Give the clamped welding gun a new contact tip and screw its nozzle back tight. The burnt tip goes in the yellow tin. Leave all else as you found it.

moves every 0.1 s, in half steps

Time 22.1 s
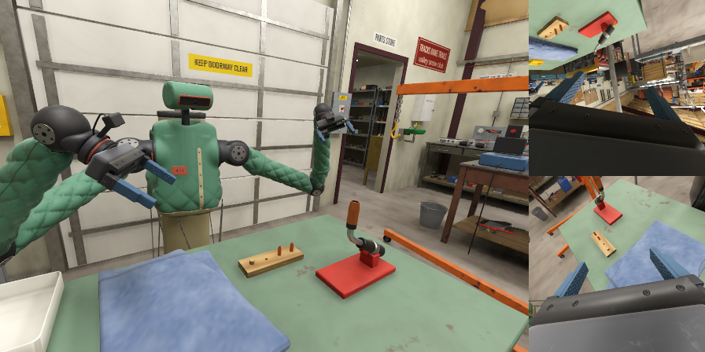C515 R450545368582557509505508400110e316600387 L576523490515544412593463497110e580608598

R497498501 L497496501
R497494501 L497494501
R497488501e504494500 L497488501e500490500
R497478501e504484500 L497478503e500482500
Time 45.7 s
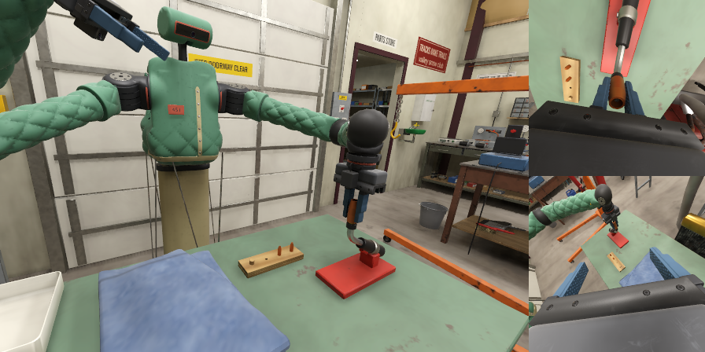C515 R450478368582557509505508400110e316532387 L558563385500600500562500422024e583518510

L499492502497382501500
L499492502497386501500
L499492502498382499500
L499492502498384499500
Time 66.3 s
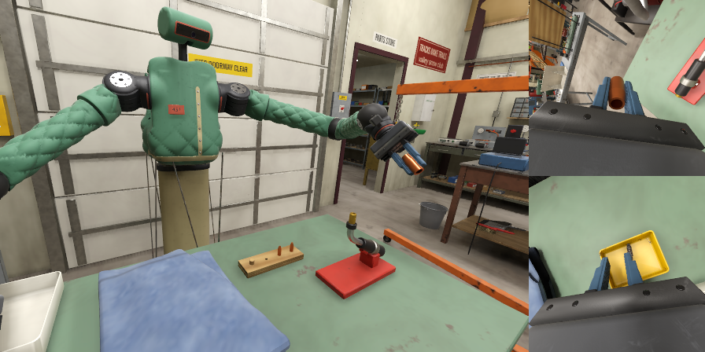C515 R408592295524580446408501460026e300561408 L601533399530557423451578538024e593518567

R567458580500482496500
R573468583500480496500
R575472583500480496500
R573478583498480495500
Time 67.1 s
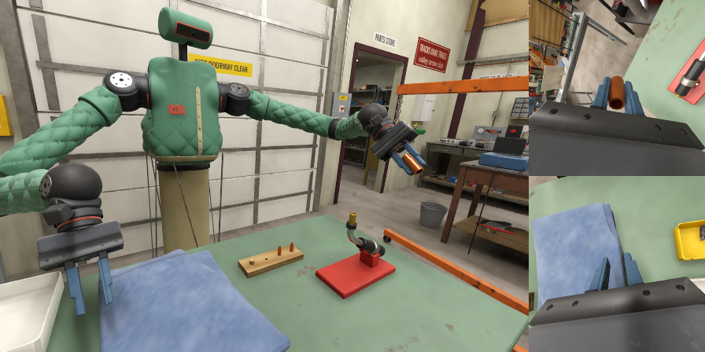C515 R439581329543577453423504436026e304565410 L601533399530557423451578538024e593518566

R576488586497478492500
R573490583496480494500
R576490586496480494500
R574492585496480494500
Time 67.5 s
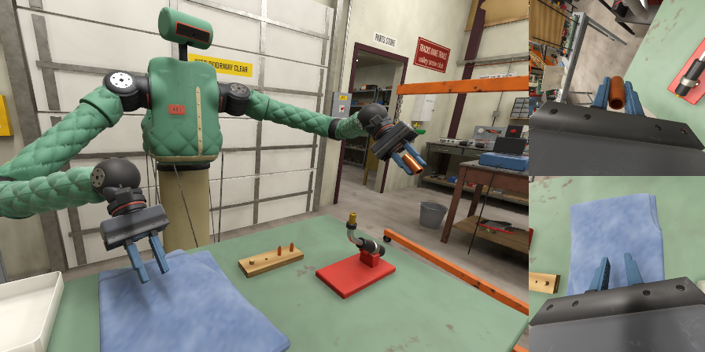C515 R455579347553573458433505426026e310570411 L601533399530557423451578538024e593518566

R575494588494480493500
R574494585494480493500
R574494585494480493500
R574496585494480493500
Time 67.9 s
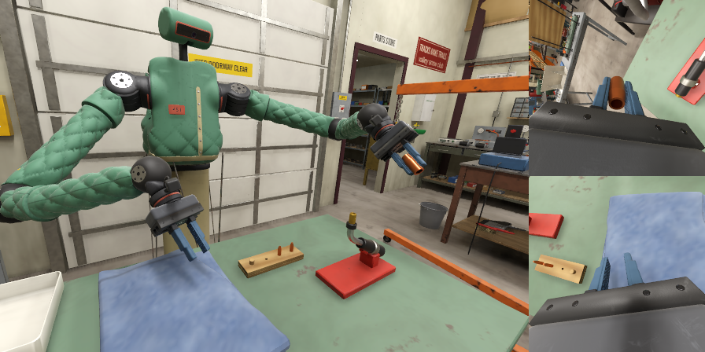C515 R472579365562569463445505417026e319575412 L601533399530557423451578538024e593518566

R574500585492480492500
R574500585493480490500
R576502586493480490500
R576506584493482490500
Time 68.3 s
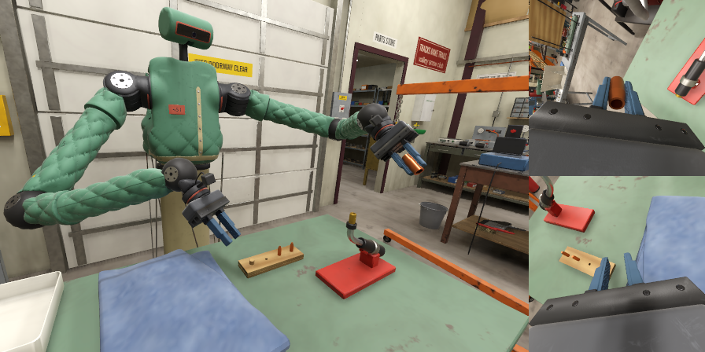C515 R488579382571564469457503410026e329581415 L601533399530557423451578538024e593518566

R575510583492482492500
R573514581492484492500e562524514
R571520576492486492500
R564528563496490494500
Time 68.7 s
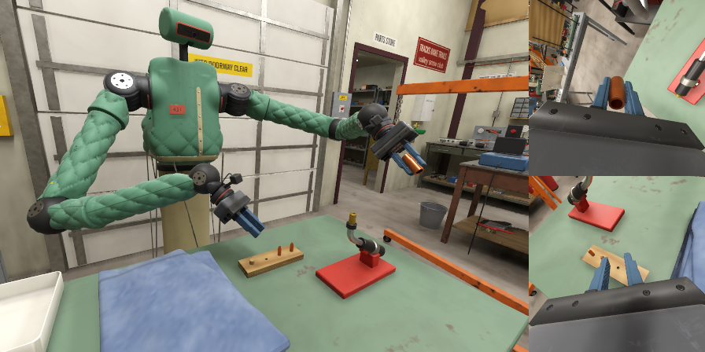C515 R504583398577558474468500405026e340587419 L601533399530557423450578538024e593518566

R552534551
R531532529
R517528516
R503514503
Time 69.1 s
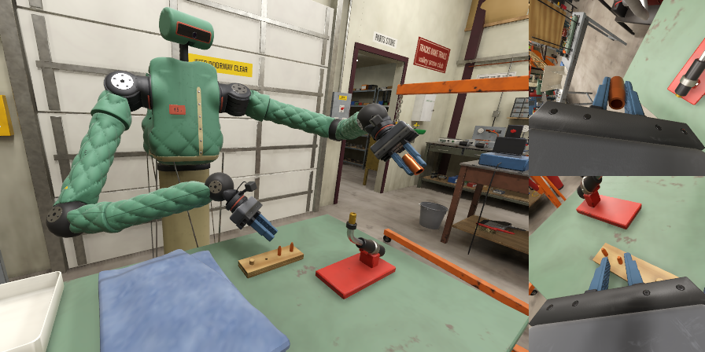C515 R512590406578558476470500405026e347592424 L601533399530557423450578538024e593518566

R499504502
hold
hold
R508510497
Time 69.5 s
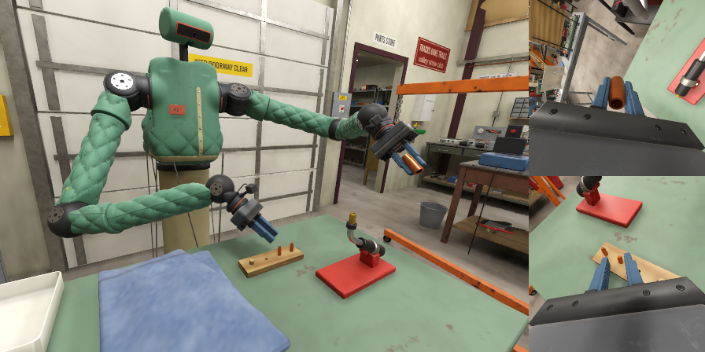C515 R512591406578557476470500405026e347592424 L601533399530557423451578538024e593518566

R518526493
R524536491
R522540490e525502502
R516530494
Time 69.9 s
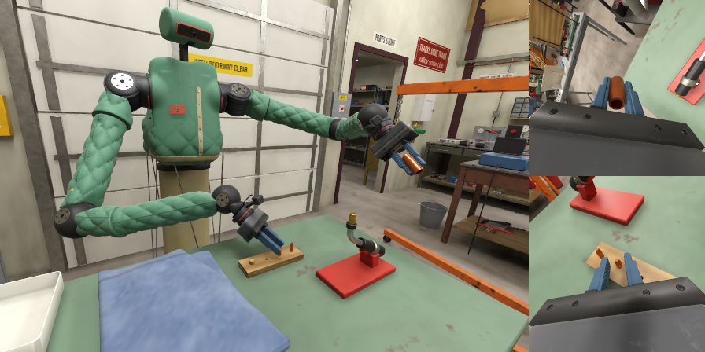C515 R517599404578558476470500405026e351593425 L601533399530557423450578538024e593519566

R508518497
R503508499
hold
hold
R497496501500500500474
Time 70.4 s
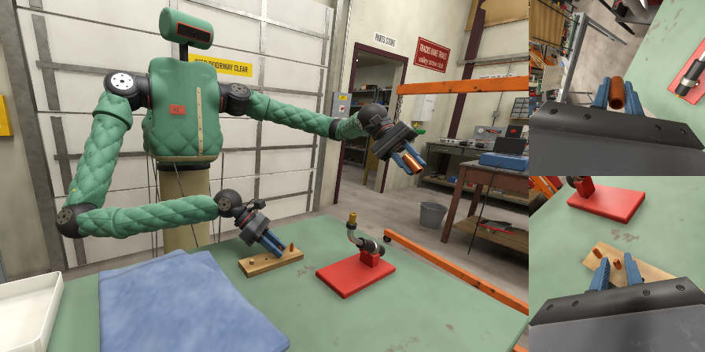C515 R518601403578557476470500405026e352594426 L601533399530557423451578538024e593518566

hold
hold
hold
hold
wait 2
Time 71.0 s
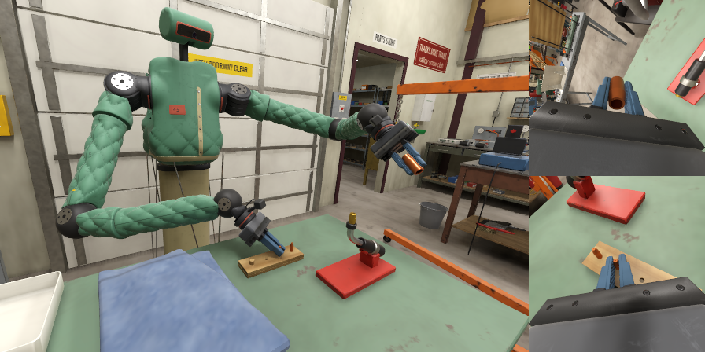C515 R518601403578558476470500405009e352594426 L601533399530557423451578538024e593518566

R497488503
R497478501
R497468501
R497462501
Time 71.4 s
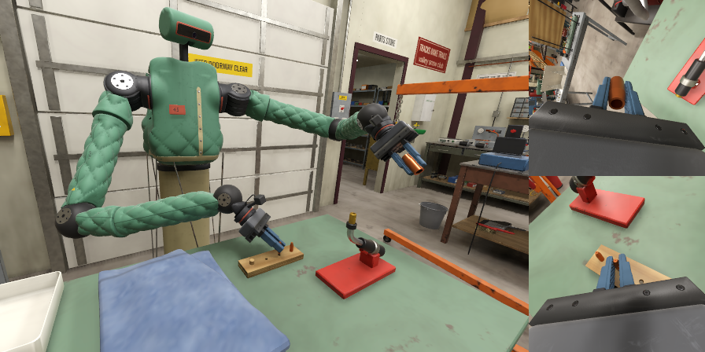C515 R518597403578557476470500405009e352593425 L601533399530557423451578538024e593518566

R497472501
hold
hold
hold
R499472502
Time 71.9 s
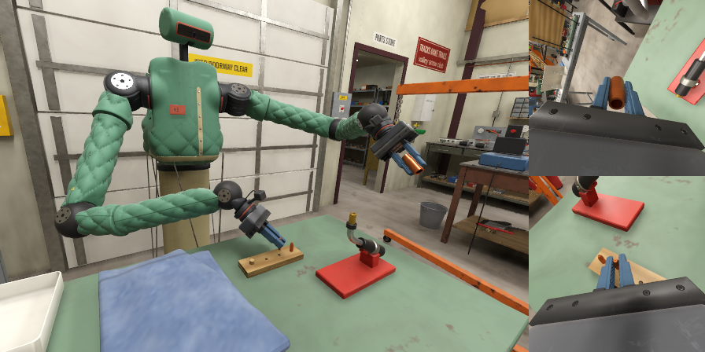C515 R518595403578558476470500405009e352592424 L601533399530557423451578538024e593518566

R503442499
R513414495
R523398488e553456456
R537392481
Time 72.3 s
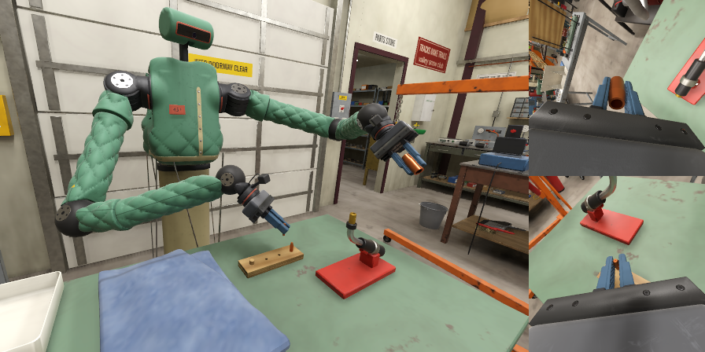C515 R521579402578557476470500405009e358587418 L601533399530557423451578538024e593519566

R547396479500498500500
R554402476
R561406472
R567412468
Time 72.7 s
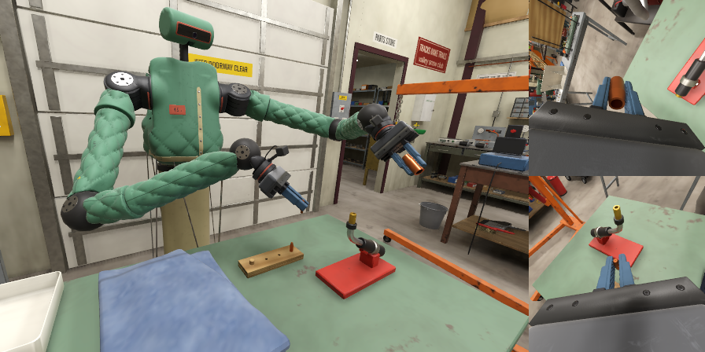C515 R533560396578558476471500404009e373576410 L601533399530557423450578538024e593519566

R575418465498498499500
R581430461
R585444461
R576480468
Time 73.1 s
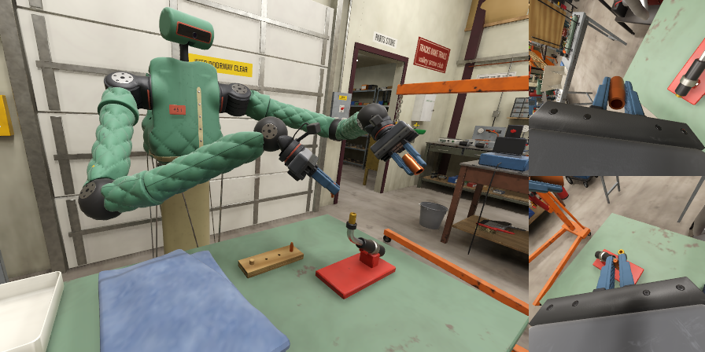C515 R550546389578558477472500404009e391564406 L601533399530557423451578538024e593518566

R562510473
R538528484
R517528492
R501516498
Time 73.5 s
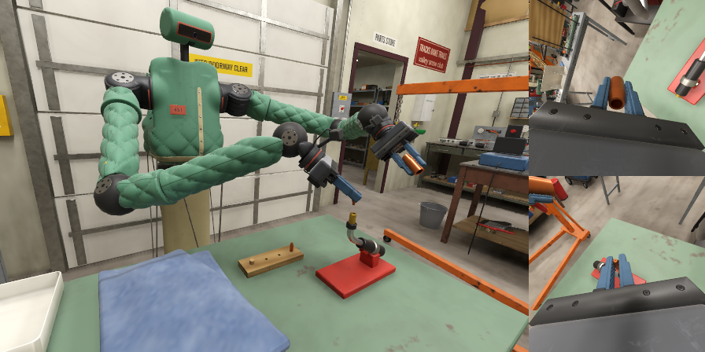C515 R560550385578557477472500404009e398562408 L601533399530557423451578538024e593518566

hold
hold
hold
hold
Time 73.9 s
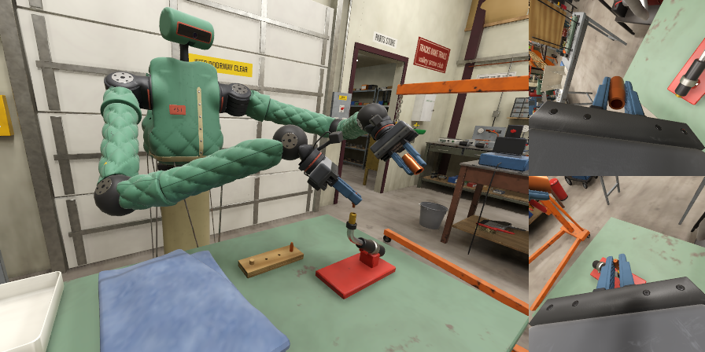C515 R560551384579557477472500404009e398562408 L601533399530557423451578538024e593518566

R497498501
hold
R496498500
hold
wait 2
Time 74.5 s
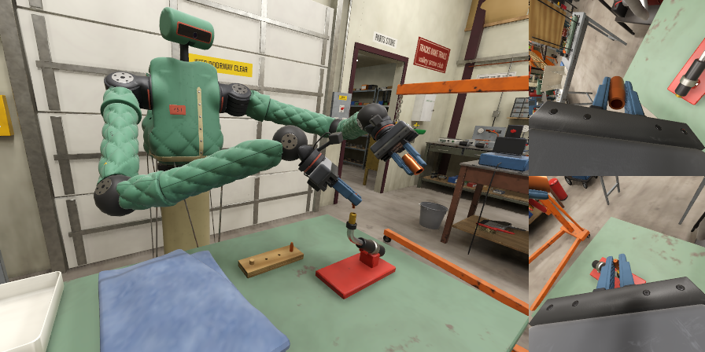C515 R560551384579557477472500404009e398562408 L601533399530557423451578538024e593518566

R499506502
R500516500
R500518500
R497512501
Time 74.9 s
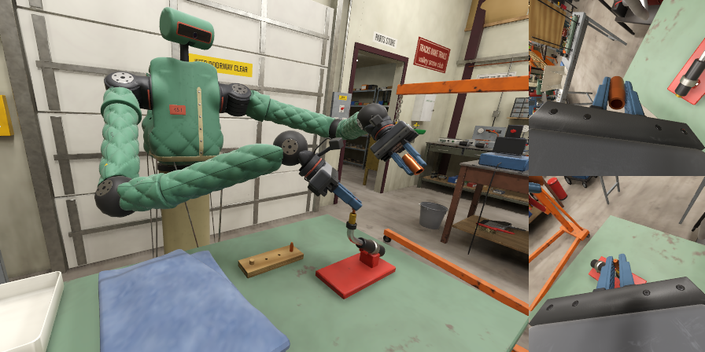C515 R561555384579557477472500404009e398564409 L601533399530557423451578538024e593518566

R497508503
R497508501
R497508501
R497506501
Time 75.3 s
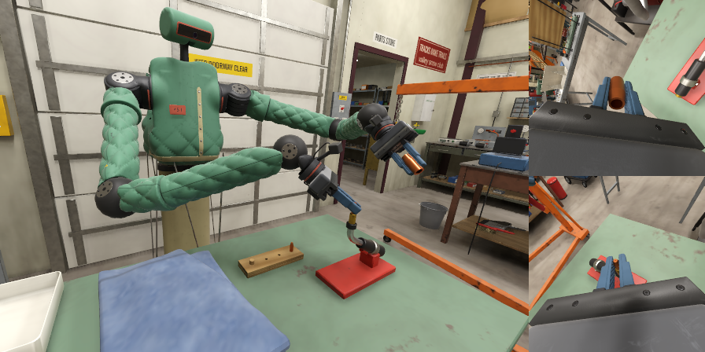C515 R561557384579557477472500404009e397565410 L601533399530557423451578538024e593518566

hold
hold
hold
R497500501502500501523
R495496502 L496496500502500501500
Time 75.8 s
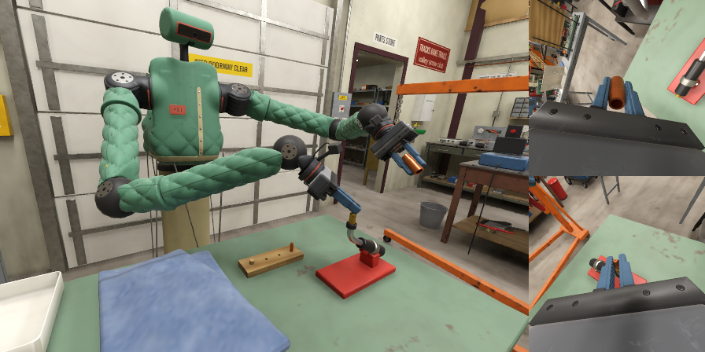C515 R561557384579557477472500404015e397565410 L601533399530557423451578538024e593518566

R485476504 L484496497507500503500
R470452509 L471496491515500505500
R447436511 L454498486525500509500
R427430516499500502540 L444500484532500512500e496508420
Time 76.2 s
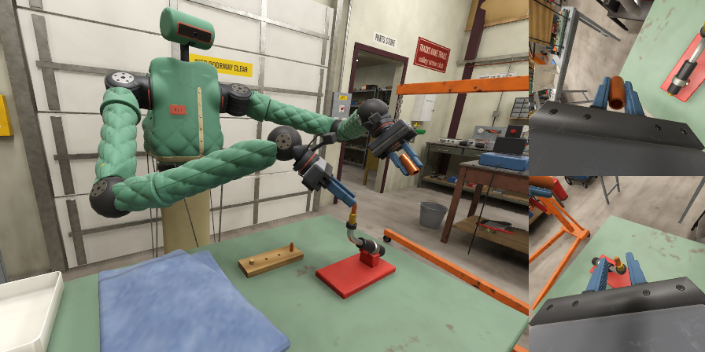C515 R555550385579557477472500404032e394564407 L596534397528565429448572546024e593519559

R414434516499500502540 L440502482536500514500e494504410
R405444517500500500540 L438502481536500514500e490506404
R400458517500500500537 L439504484536500514500e487508402
R399466516 L441504485536498514500e484506403
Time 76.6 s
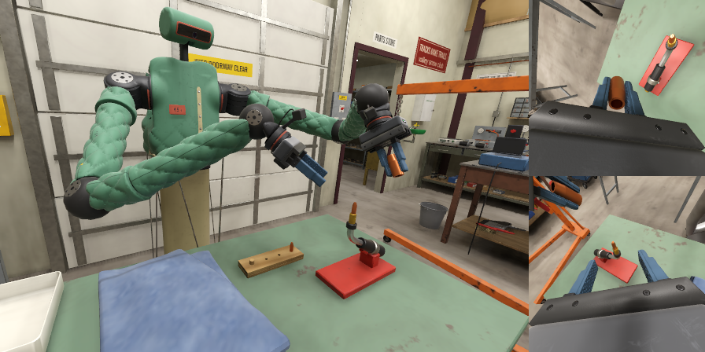C515 R536539389578558476471500404081e380564402 L584535393520583448441553562024e591519543

R396472517499500502500 L444504484536498514500e482500402
R397478515 L440506482536500514500
R406484515 L439506484534500513500
R420488513500502500500 L441510485535500511500
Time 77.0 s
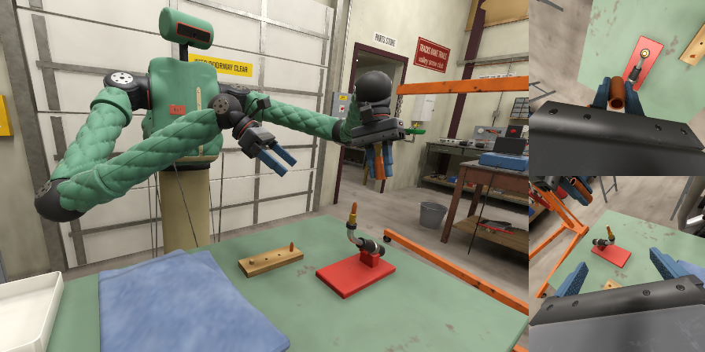C515 R516534391578558476471499404109e364565400 L572537389511595471437530572024e588518525

R439490510 L443514486536500514500
R460494506 L445520486534500513500
R479496504 L452524490528500510500
L464528493523500508500
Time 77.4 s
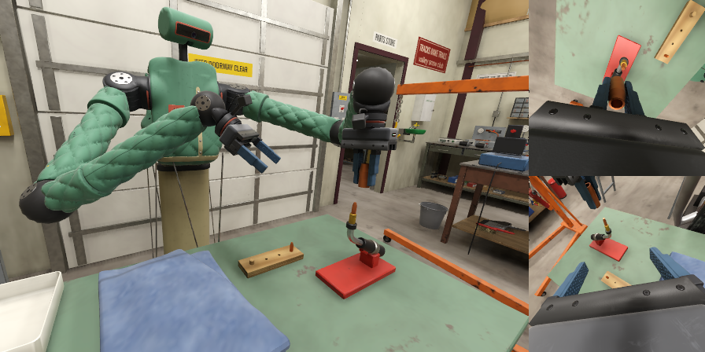C515 R507533392578558475470499405109e356566400 L561542386503600494435507576024e583519510

L476530496
L486526498
L493514501500500500500
hold
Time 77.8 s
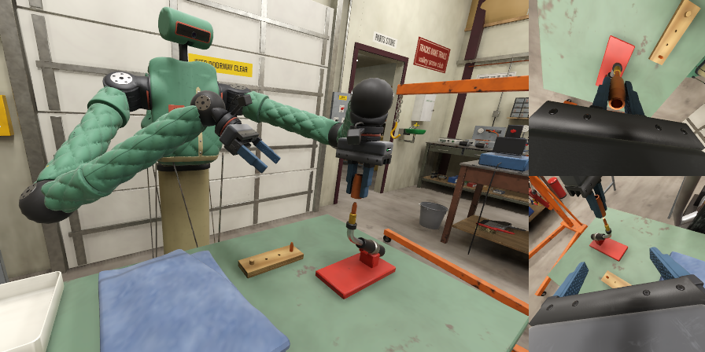C515 R507533393578558475470499405109e356566400 L558548385501600500435501576024e581521507

hold
hold
R497498501
L497498501
L496508498
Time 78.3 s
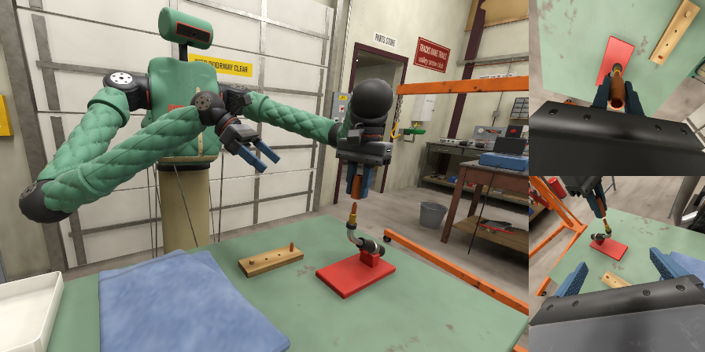C515 R507533392578558475470499405109e356566400 L558548385501600500435501576024e581521507

L496518498
L496528500
L497530501
L497528501
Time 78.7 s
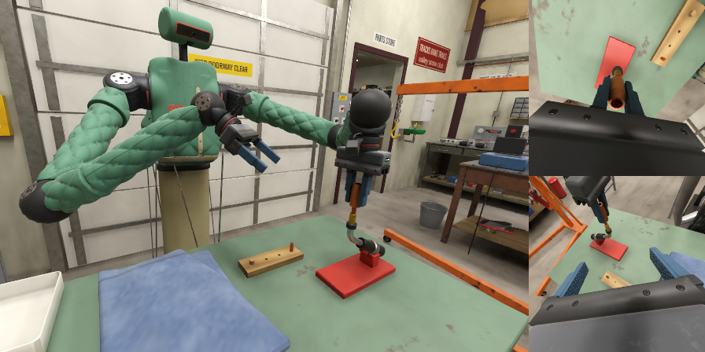C515 R507533393578558475470499405109e356566400 L558554385501600500435501576024e580524507

L497524501
L497522503
L497522503
L497520501
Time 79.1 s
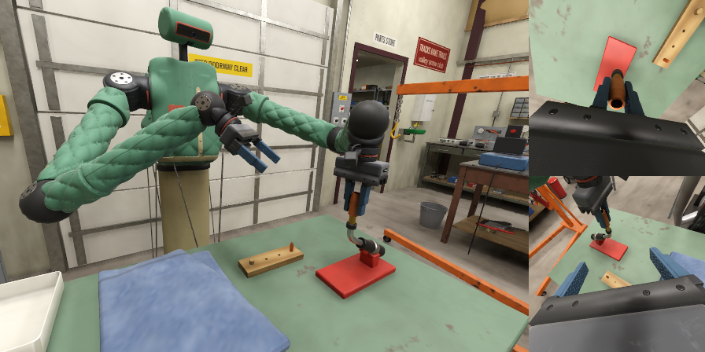C515 R507533393578558475470499405109e356566400 L558559385501600500435500576024e580526508

L498520499
L498512499
L498508499498508499500
L498502499498546499500
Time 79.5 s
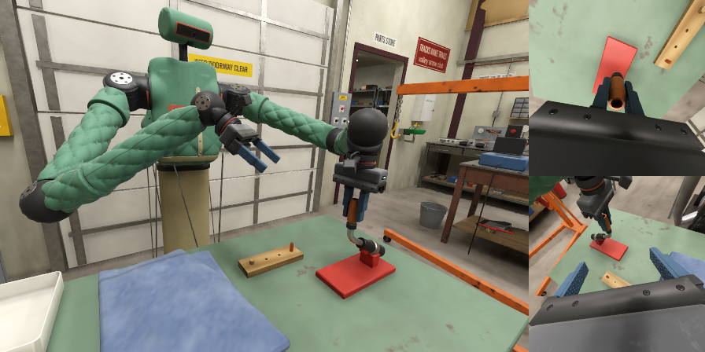C515 R507533393578558475470499405109e356566400 L558563385500600500437500577024e580527508

L498500499498588499500
L498500499498612499500
L498500499498616499500
L498500499498620499500
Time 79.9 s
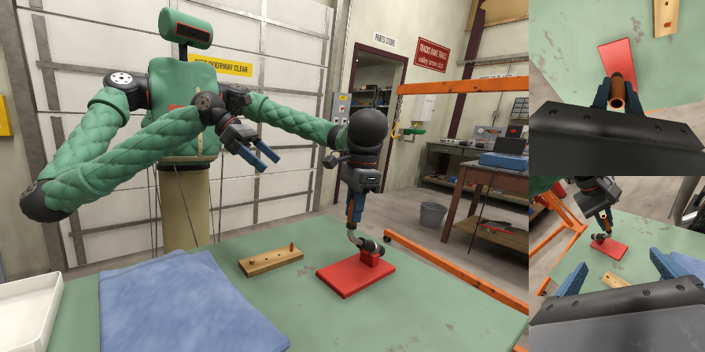C515 R507533393578558475470499405109e356566400 L558563385500600500503500600024e581524508

L498500499498616499500
L498500499498616499500
L498500499498616499500
L498500499498618499500
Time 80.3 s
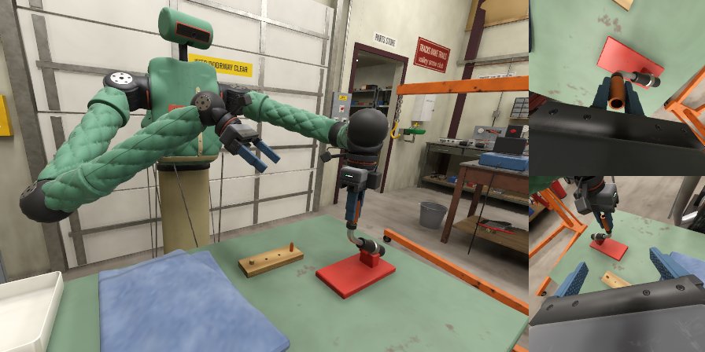C515 R507533393578558475470499405109e356566400 L558563385500600500576500566024e582520509

L498500499498618499500
L498500499498620499500
L498500499498618499500
L498500499498618499500
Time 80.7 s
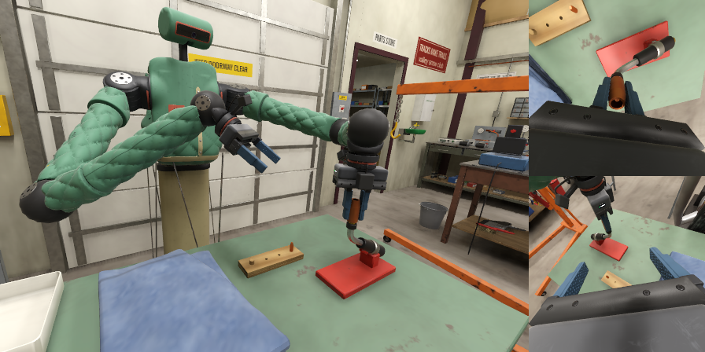C515 R507533393578558475470499405109e356566400 L558563385500600500599500488024e583517509

L496500498498618499500
L496498498498616499500
L496498498498616499500
L498498499498620499500
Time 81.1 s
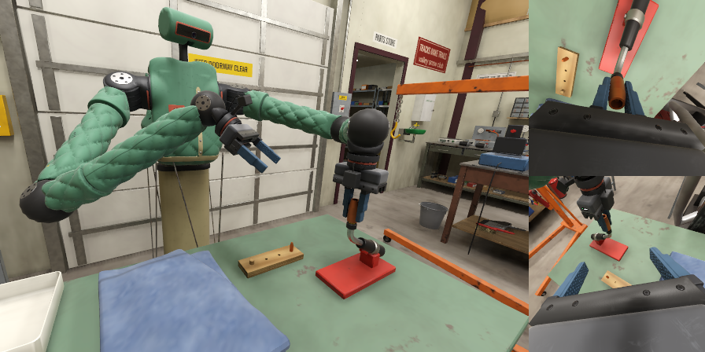C515 R507533393578558475470499405109e356566400 L558563385500600500557501418024e583514509

L498498499498618499500
L498498499498618499500
L498498499498618499500
L498498499498618499500
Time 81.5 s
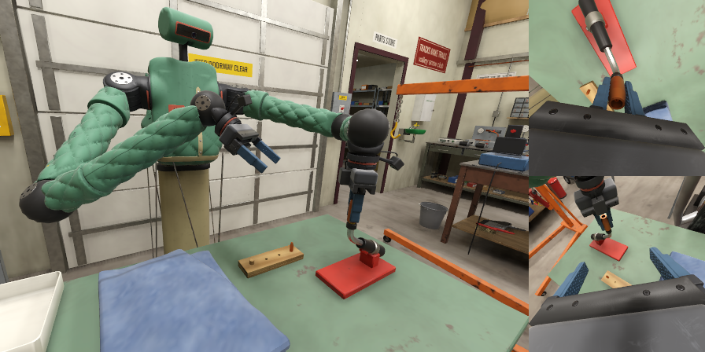C515 R507533393578558475470499405109e356566400 L558563385500600501476500403024e584512509

L498498499498616499500
L498498499498618499500
L498498499498610499500
L498498499498570499500
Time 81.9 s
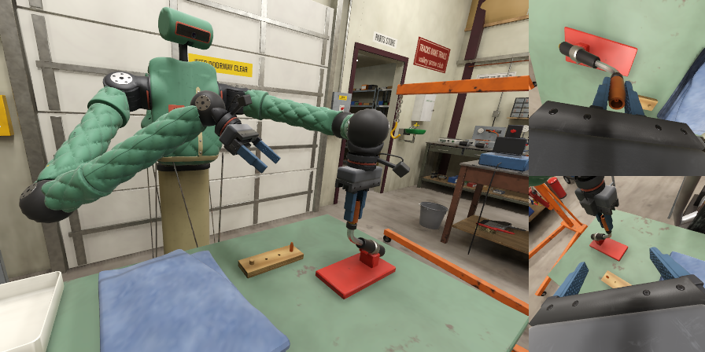C515 R507533393578558475470499405109e356566400 L558563385500600501413500451024e584510509

L498498499498528499500
hold
hold
L498498499498500499515
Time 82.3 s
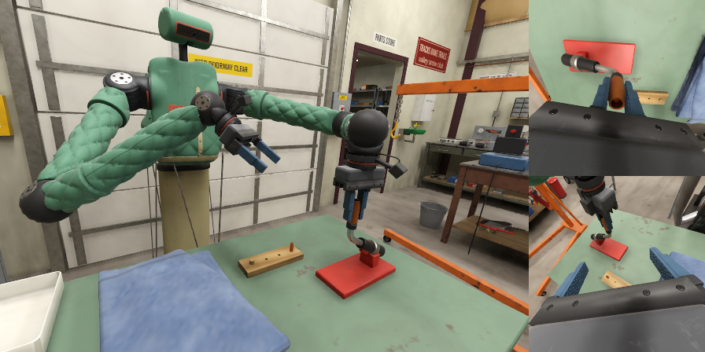C515 R507533393578558475470499405109e356566400 L558563385500600501408500462024e584510509

L498498499498500499512
hold
hold
L497496503500492500500
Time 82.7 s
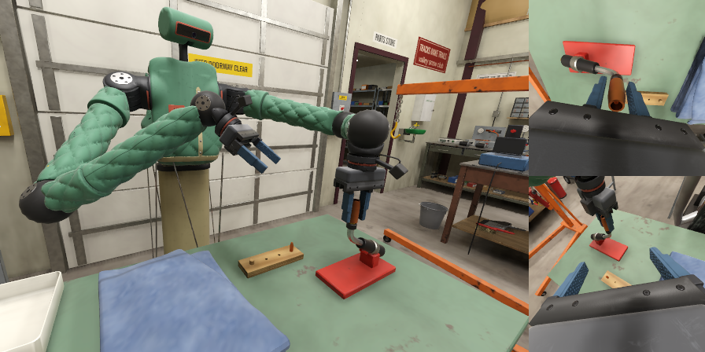C515 R507533392578558475470499405109e356566400 L558564384500600500408500461036e584510509

L497496503500454500500e493504486
L495496502500412500500
L495494502500388500500
L497496501500382500500
